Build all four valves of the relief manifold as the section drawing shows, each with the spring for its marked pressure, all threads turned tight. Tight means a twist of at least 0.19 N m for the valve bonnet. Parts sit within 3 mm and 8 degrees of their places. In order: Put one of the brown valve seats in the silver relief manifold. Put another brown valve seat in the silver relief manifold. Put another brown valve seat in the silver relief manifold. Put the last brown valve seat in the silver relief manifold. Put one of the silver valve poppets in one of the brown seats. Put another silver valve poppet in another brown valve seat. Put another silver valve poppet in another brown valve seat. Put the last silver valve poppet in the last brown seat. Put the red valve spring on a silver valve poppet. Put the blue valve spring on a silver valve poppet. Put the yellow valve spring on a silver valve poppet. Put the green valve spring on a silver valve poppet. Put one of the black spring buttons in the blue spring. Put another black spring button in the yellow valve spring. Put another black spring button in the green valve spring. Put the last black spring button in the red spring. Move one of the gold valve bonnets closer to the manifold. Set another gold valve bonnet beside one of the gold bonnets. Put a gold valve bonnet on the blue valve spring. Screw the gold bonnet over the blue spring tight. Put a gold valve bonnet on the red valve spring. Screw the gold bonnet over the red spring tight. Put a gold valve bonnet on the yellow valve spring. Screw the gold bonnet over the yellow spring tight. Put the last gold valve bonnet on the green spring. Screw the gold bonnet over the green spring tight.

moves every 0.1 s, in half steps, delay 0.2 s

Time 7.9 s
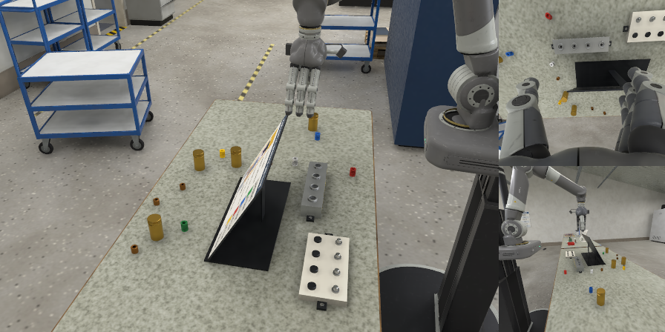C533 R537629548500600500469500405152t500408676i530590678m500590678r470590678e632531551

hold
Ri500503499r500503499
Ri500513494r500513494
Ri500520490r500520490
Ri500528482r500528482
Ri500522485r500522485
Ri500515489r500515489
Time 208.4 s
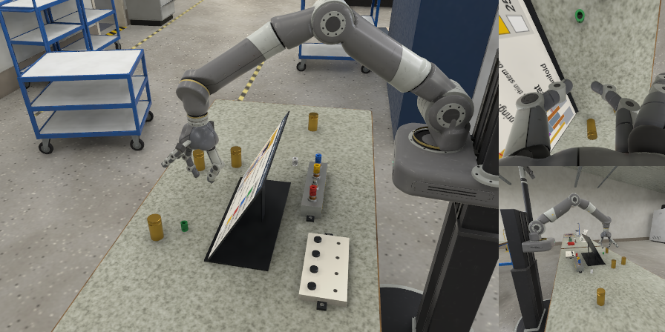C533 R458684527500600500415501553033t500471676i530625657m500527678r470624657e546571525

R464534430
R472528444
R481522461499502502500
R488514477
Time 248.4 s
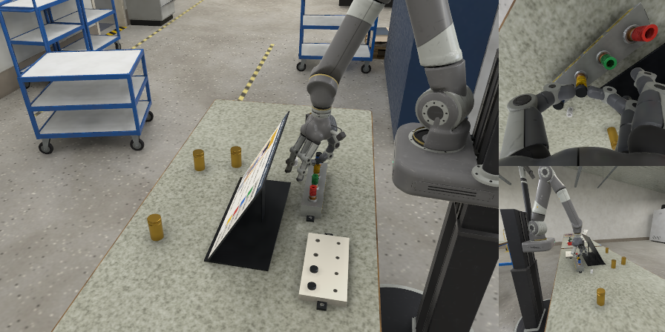C533 R550690553500600500416499446017t500478657i530594676m500518660r470594677e597535541

R500512500
hold
R500502500
hold
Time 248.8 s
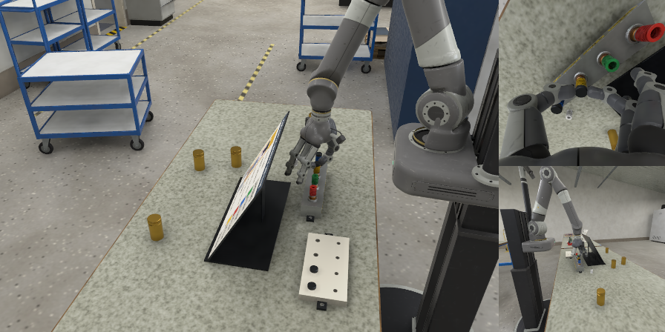C533 R550693553499600500416499446017t500478657i530594676m500518660r470594677e594536542

R500500500
Rt500503499m500494498
Rt500501499m500498499
Rt500499500m500501500
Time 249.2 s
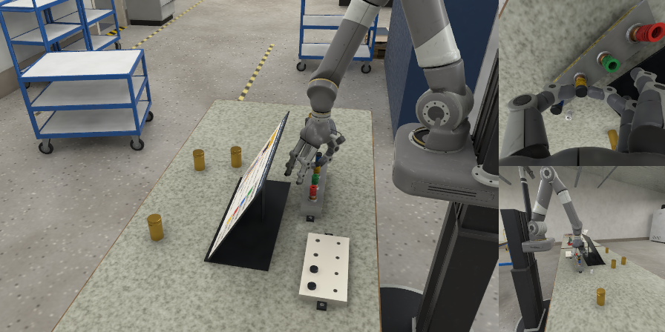C533 R550693553499600500416499446017t500478657i530594676m500518659r470594677e594536542

Rt500498500m500502500
Rt500496500m500503500
Rt500496500m500503500
Ri500504498m500504500r500504498
Rt500499500i500516492r500516492
Ri500520489r500517491
Ri500517490r500516490
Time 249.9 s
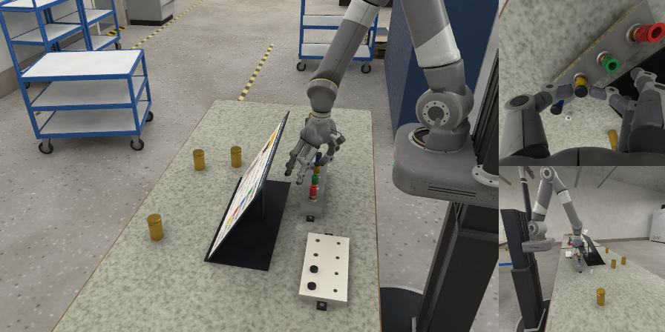C533 R550693553499600500416499446026t500473657i530595676m500522660r470595676e594536542

R500498500i500516489r500513490
R500486500r500513490
R501472498i500508493r500511492
R501464491i500504497
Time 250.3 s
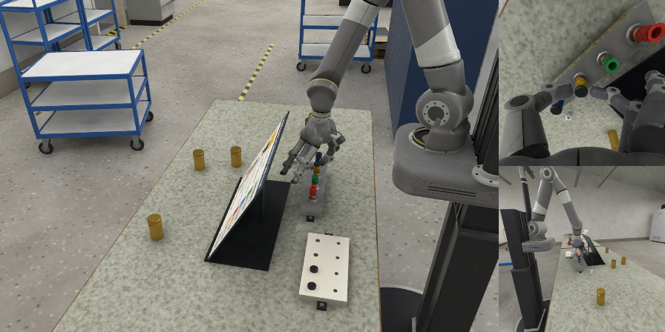C533 R550693553499600500416499446028t500473657i530616664m500524660r470613666e594536542

R497464477r500502498
R493464452498496499500r500501499
R489464428498494499500
R488466410500492500500r500504496
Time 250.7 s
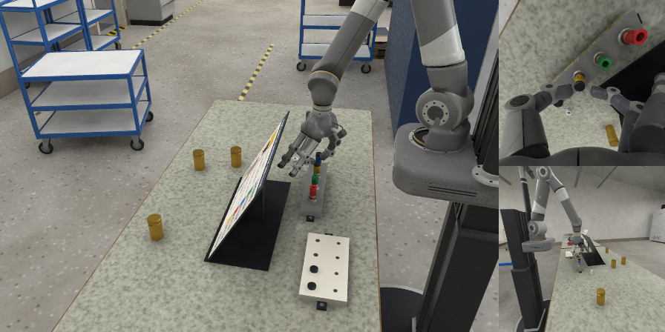C533 R550686551499600500416499446028t500473657i530624657m500524660r470623659e601533537

R487470400501490498500r500503497
R486478394498492499500
R484488393498492499500r500503497
R482500392498494499500
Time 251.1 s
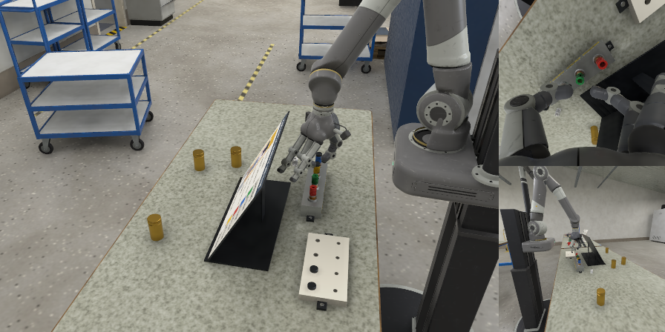C533 R547678532500600501419500441028t500473657i530625657m500524660r470623659e607530527

R482510392498496499500
R480520396r500504496
R482528397
R482534397497502501500
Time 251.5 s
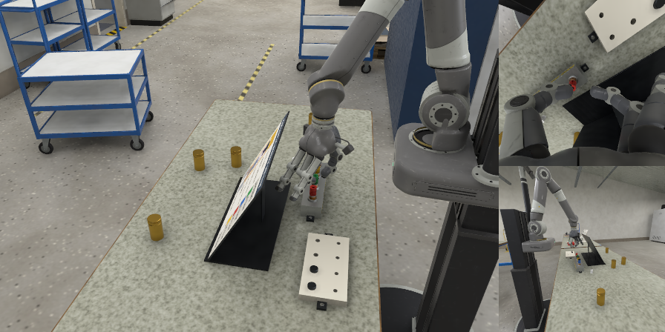C533 R544678508500600501422501438028t500473657i530625657m500524660r470622659e603530523

R483540399499504502500
R483544402499506502500
R485544403497508501500
R486544406497508501500
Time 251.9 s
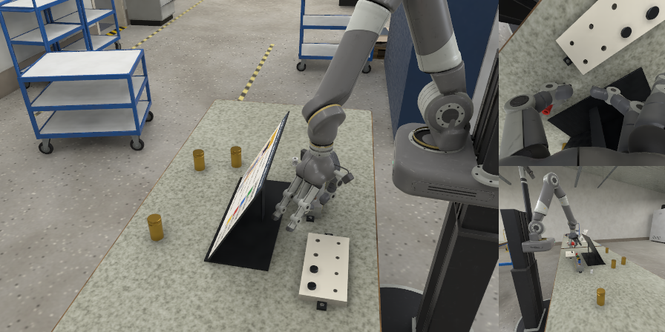C533 R540685485501600501421501439028t500473657i530625657m500524660r470622659e587536518

R487544409499508502500
R489538424498506503500
R491530444498504503500
R495520465
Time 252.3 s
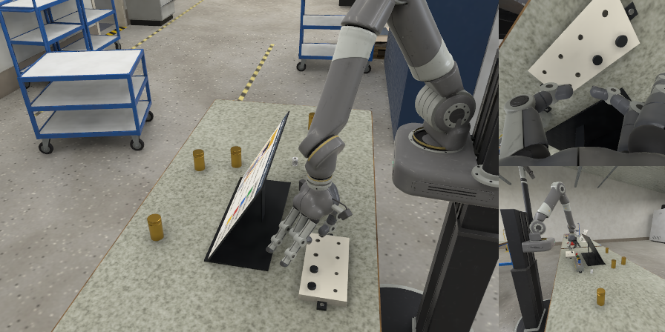C533 R538694467501600501418501443028t500473657i530625657m500524660r470622659e573544506

R498514480
R497508489
R500506496
hold
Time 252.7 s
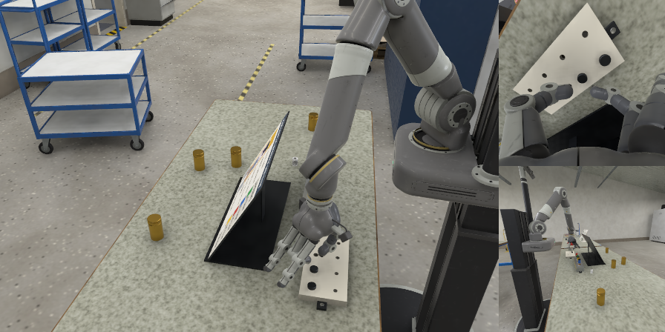C533 R536700455500600500416500446028t500473657i530625657m500524660r470622659e569549498

R500500500
hold
hold
R500506500
R502512501
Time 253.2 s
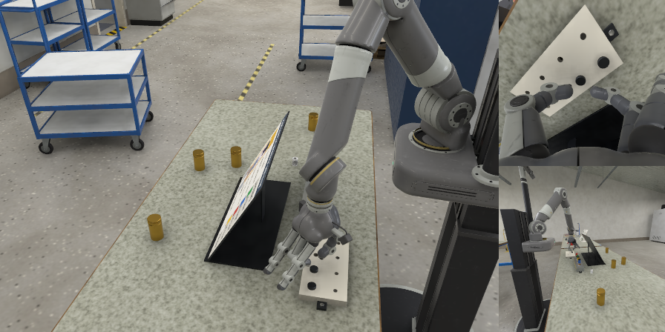C533 R536701454500600500416500445028t500473657i530625657m500524660r470622659e568549498

R501518503
R499522502
R499522502
R500518500
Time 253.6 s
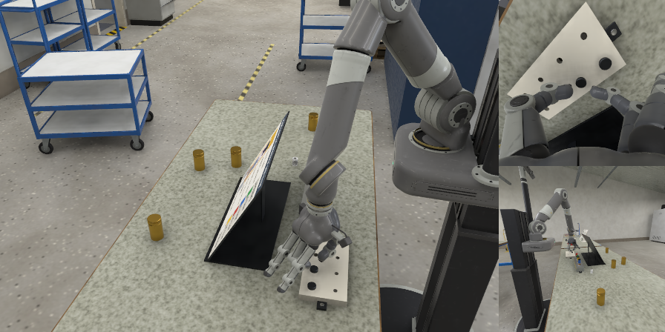C533 R536704454500600500416500446028t500473657i530625657m500524660r470622659e567551497

R500512500
R500508500
R500506500
R500504500
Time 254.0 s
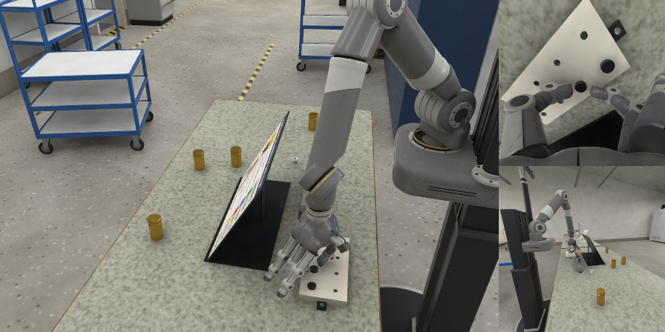C533 R536708454500600500416500445028t500473657i530625657m500524660r470622659e565553495

hold
hold
Rt500504500m500496500r500503498
Rt500505500m500495500
hold
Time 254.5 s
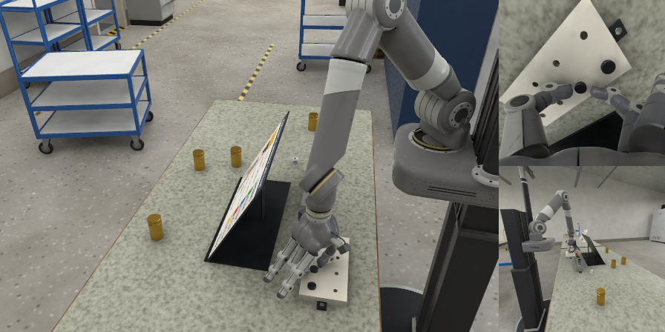C533 R536709454500600500416500445028t500473657i530625657m500524660r470622659e565554494

Rt500504500m500495500
Rm500495500
Rt500503500m500495500
Rt500503500m500495500
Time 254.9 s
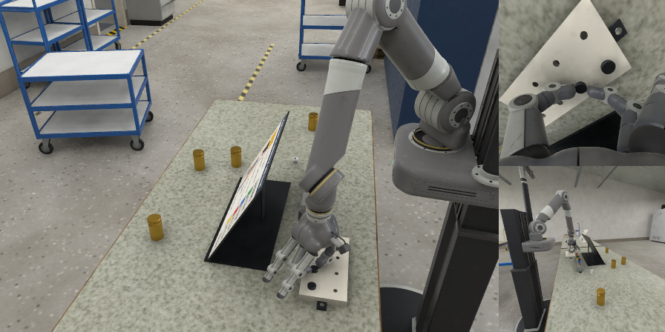C533 R536709454500600500416499445017t500478658i530625657m500518660r470624657e565554494

Rt500500499m500499499
Rt500501498i500496503m500496497r500495504
R502502501t500502498i500493506r500493506
Rt500503499i500493506m500495498r500493506
R500496500i500492506r500492506
R500492500i500492506r500492506
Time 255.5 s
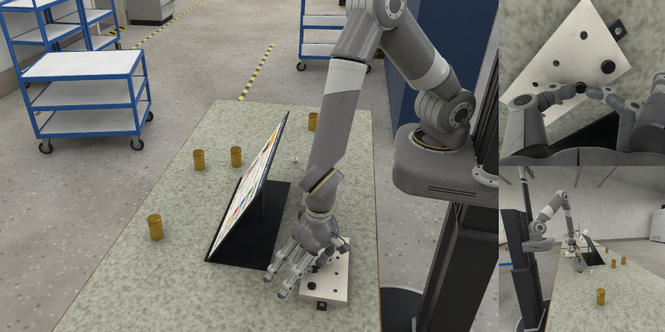C533 R536709454500600500416500445015t500478657i530621660m500516659r470621660e565554494

R500488500i500492506r500492506
R502484501t500504498i500492505r500492505
R508486498i500493505r500492505
R515492497i500495503r500493504
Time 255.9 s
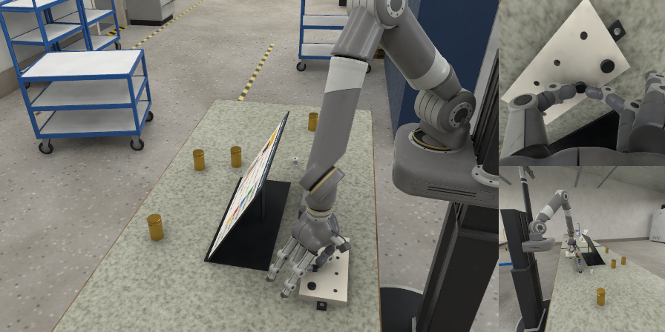C533 R536707454499600500416499445014t500478658i530612667m500516660r470612667e565553495

R518500497i500495503r500493504
R515504497i500498501
R508504498i500498501
R503504499
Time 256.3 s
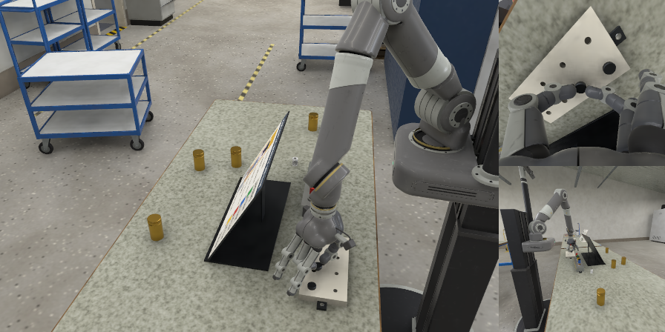C533 R539705454499600500416499445014t500478658i530605672m500516660r470604672e568551495

hold
Ri500498501
hold
hold
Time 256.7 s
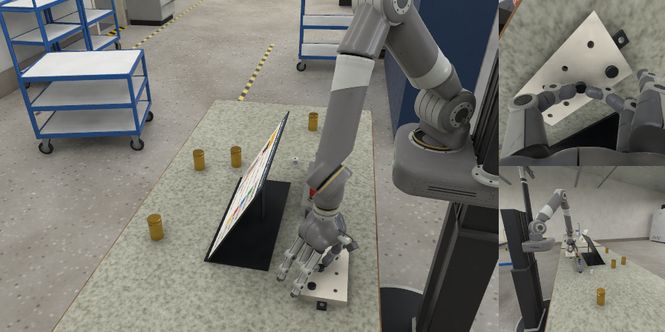C533 R540706453500600500416500445014t500478658i530603673m500516660r470601674e568551494

Rt500502499m500497499
Rt500500501i500501500m500499500
Rt500498500m500502500
Rt500497500m500503500
Rt500495500m500505500
Ri500509494m500507500r500511494
Ri500515489r500516490
Ri500516489r500516489
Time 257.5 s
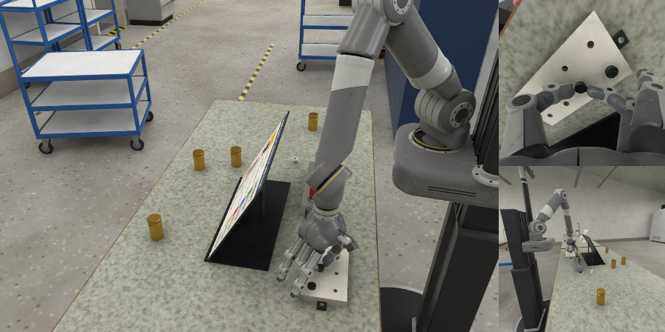C533 R540706453500600500416499445019t500476658i530603673m500518660r470601674e568551494

Ri500513490r500513490
Ri500509493r500510492
R500504500
R502510501i500503497r500504497
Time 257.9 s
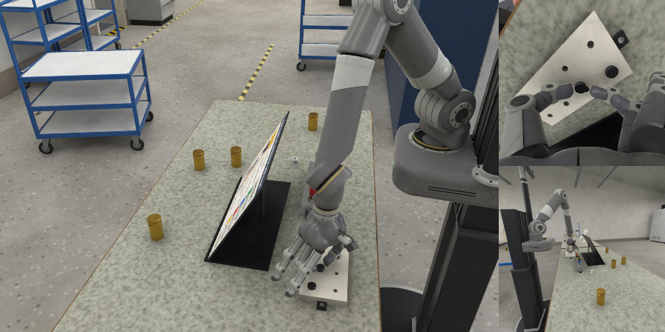C533 R540706453500600500416499445027t500473658i530620661m500524660r470619662e568551494

R502512501
R500510500r500501499
R501506498i500504496
Ri500503497
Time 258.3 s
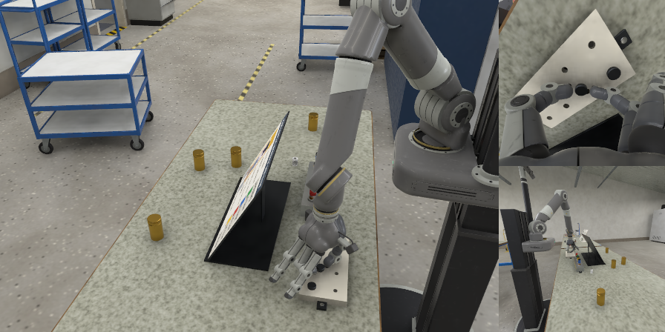C533 R540708453500600500416500445028t500473658i530621660m500524660r470625657e567552493

hold
hold
R499500502t500506500i500504496m500495500
hold
Rm500495500
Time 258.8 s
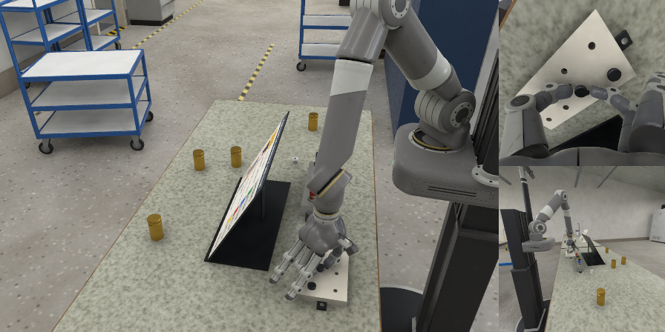C533 R540709453499600500416499445028t500473658i530620661m500524660r470625657e566553493

Rt500504500m500495500
Rt500499499m500497499r500499501
Rt500501498i500502498m500495497r500495504
Rt500503497i500498502m500492496r500493506
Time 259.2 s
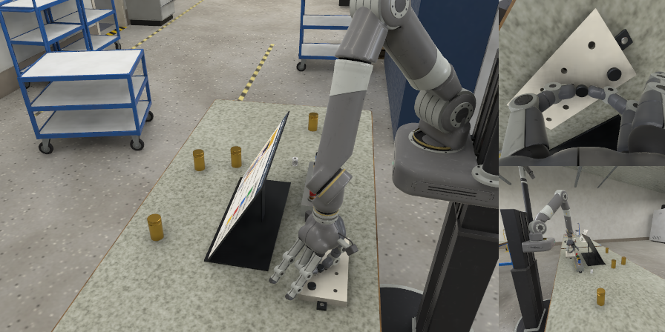C533 R540709453499600500416499445019t500478659i530620661m500520661r470625657e566553493

Ri500494505m500493496r500493506
R502494501t500505498i500493505m500493497r500492506
R501482503i500493505m500493497r500492506
R500468516500498500500i500495504r500492506
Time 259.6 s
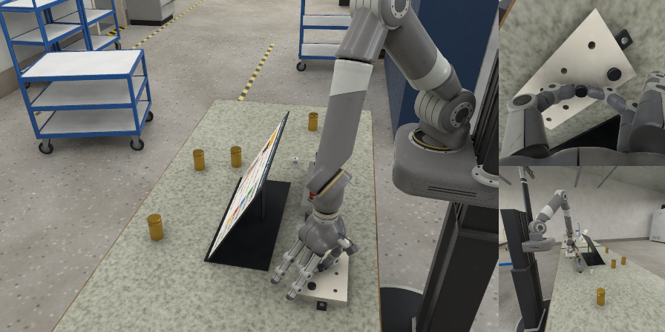C533 R540709453500600500416500445018t500477658i530616665m500518660r470618663e566553493

R502456536500494500500i500494504r500492505
R505446559500490500500i500496503r500492505
R506442576501486498500i500498501r500492505
R508444586501484498500r500492504
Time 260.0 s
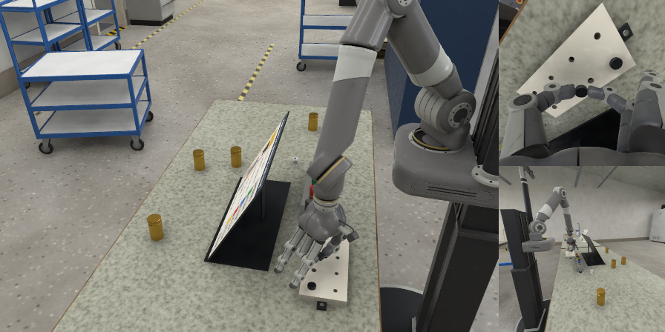C533 R540701459499600500418499443017t500478658i530607671m500518660r470608670e570548498

R510446589501484498500
R513446589501486498500
R517446589501490498500r500495502
R519450590501494498500
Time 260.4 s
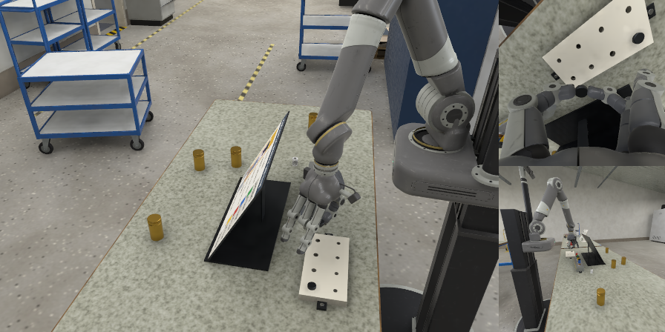C533 R542688478499600500425499433017t500478658i530603673m500518660r470599674e582538513

R518456592
R516464595501504498500
R514470599501508498500
R510480601501512498500
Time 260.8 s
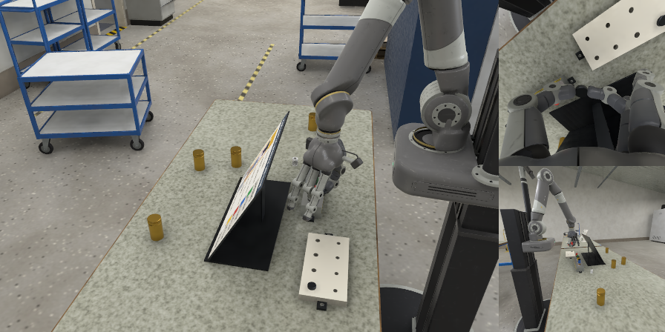C533 R546678498499600500428499431017t500478658i530603674m500518660r470595676e600531521

R506490604501516498500
R502504603501518498500
R498516598501518498500
R496526581503516499500
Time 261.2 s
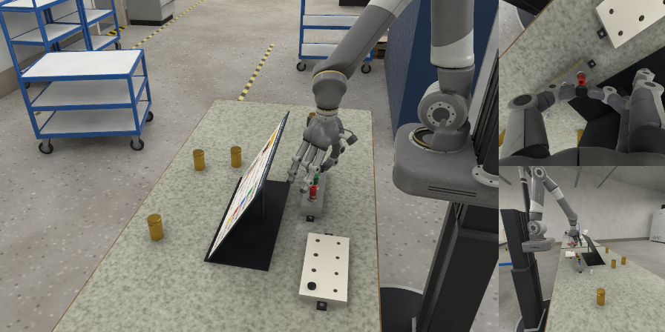C533 R548674521500600499421499438017t500478658i530603674m500518660r470595676e611529522

R496534558503512499500
R499534534502508501500
R498526515
R499518506
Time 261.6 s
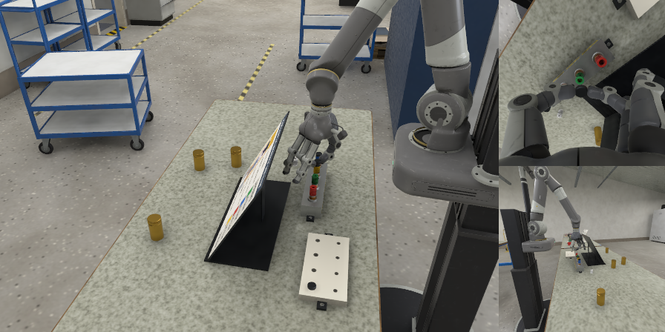C533 R547680536500600499416500446017t500478658i530603674m500518660r470595676e605530529

R499510502
R500506500
hold
hold
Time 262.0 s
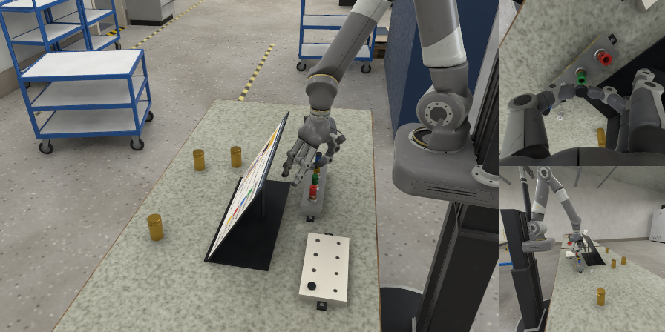C533 R547684538500600500415500448017t500478658i530603674m500518660r470595676e600532532

hold
R500506500
R500514500
R498520499
R498522499497500501500
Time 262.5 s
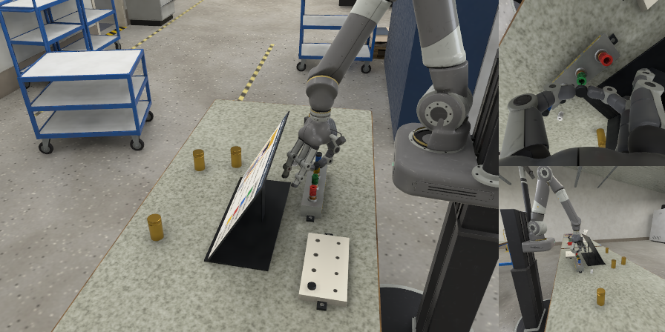C533 R547685538500600500415500447017t500478658i530603674m500518660r470595676e600532533

R500520500
R502514501
R500512500
R500510500
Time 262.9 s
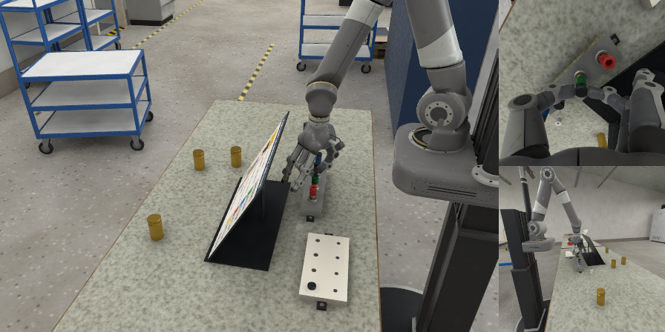C533 R547690538500600499415499448017t500478658i530603674m500518660r470595676e595534535

R500512500e491506511
R502512501
R502508501
hold
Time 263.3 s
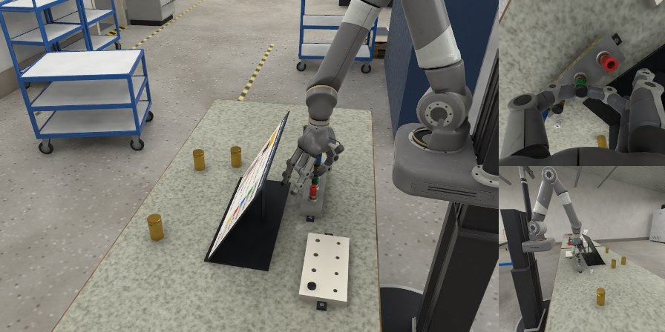C533 R546692538499600499415499448017t500478658i530603674m500518660r470595676e593535537

hold
hold
Rt500503499i500504498m500494498
Rt500501499i500501499m500498499
Rt500499500i500499500m500501500
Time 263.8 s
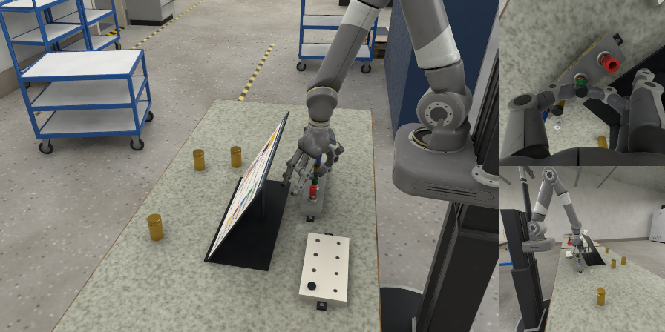C533 R547693538499600499415499448017t500478658i530603674m500518660r470595676e592536538

Rt500498500i500499501m500502500
Rt500496500m500503500
Rt500496500m500504500
Ri500502499m500504500r500504498
Rt500499500i500511493r500515492
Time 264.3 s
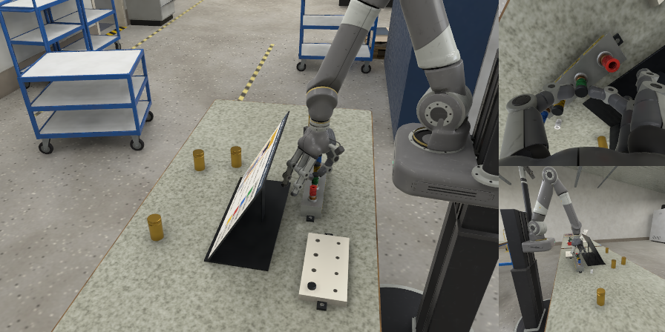C533 R547693538499600499415499448022t500476658i530604673m500520660r470595676e592536538

Rr500517491
Ri500514489r500516490
R500498500i500510492r500515489
R500486500r500513490
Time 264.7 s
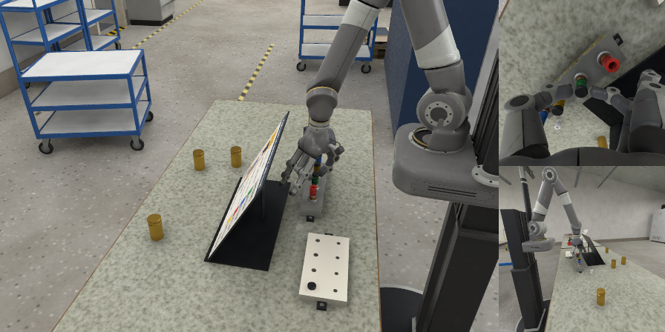C533 R547693538499600499415499448028t500473658i530610669m500524660r470607670e592536538

R498472499i500505496
R501454494i500505496r500505496
R503440483500498500500i500505496
R505438456500492500500i500505496
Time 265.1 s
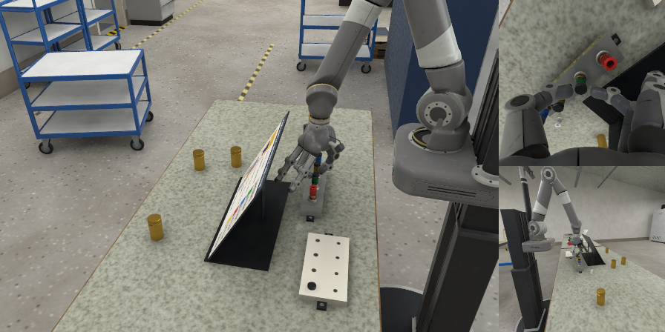C533 R547691538499600499415499448028t500473658i530616665m500524660r470621660e595534536

R503446432501490498500i500505496
R492466414501490498500i500505495
R484488405498492499500
R478508403498494499500i500504496
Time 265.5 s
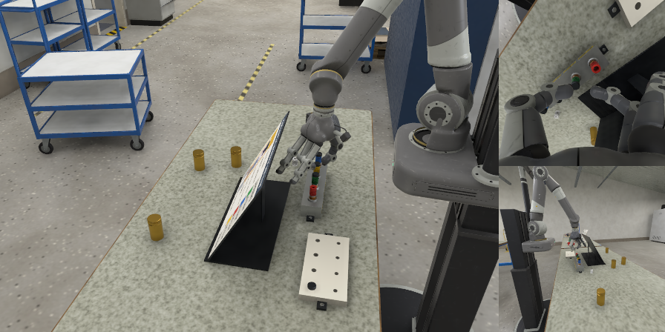C533 R547677529499600500417499444028t500473658i530621661m500524660r470624657e608530526

R473522405498498499500
R472530402498506499500
R476534402500512500500
R481534403499516502500
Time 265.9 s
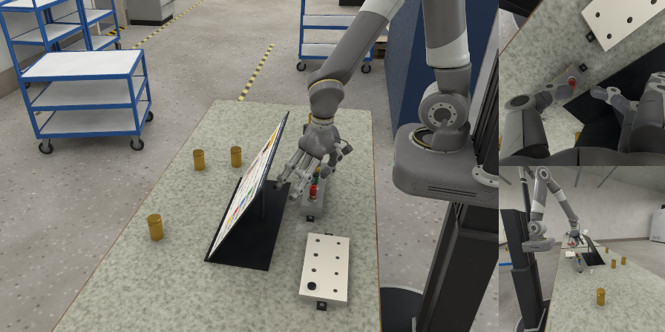C533 R543678508500600500420500440028t500473658i530621661m500524660r470624657e602531524

R483532402499522502500i500505496
R484530405497528501500
R485530408497532501500
R488528414499534502500i500501499
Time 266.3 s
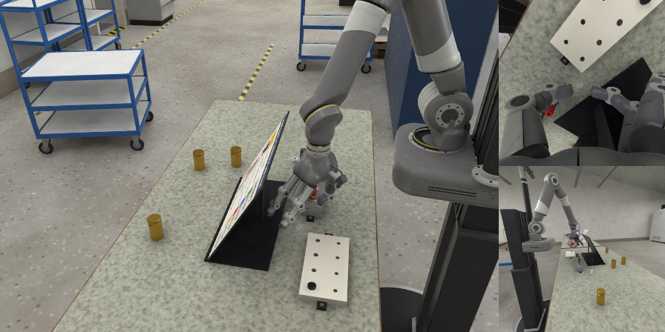C533 R539685486500600501413500451028t500473658i530622660m500524660r470624657e586536519

R489526419499536502500
R490526422499536502500
R491526425499534502500
R491526425499534502500
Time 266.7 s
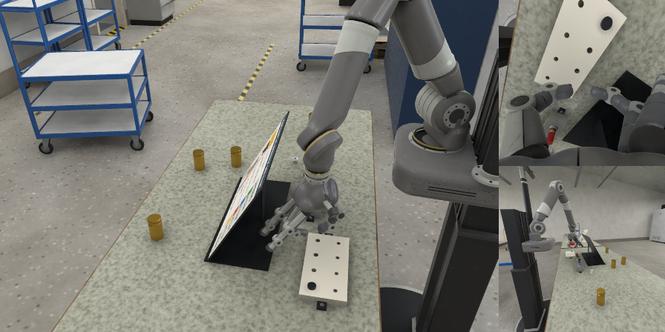C533 R536692466500600500403500476028t500473658i530625656m500524660r470624657e576542507

R491524425499532502500
R492522435500526500500
R493518449500520500500
R496514467
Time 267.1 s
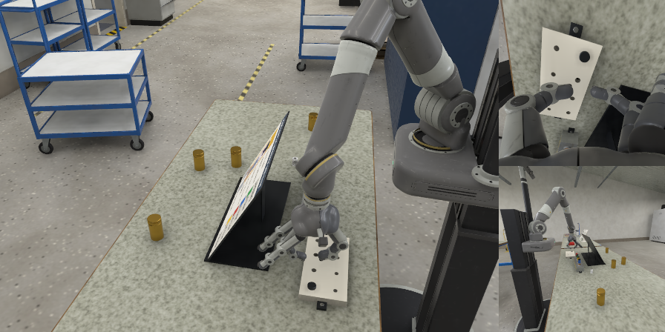C533 R534698449500600500400500502028t500473658i530625657m500524660r470624657e571549494

R499508478
R498504487
R499504495
hold
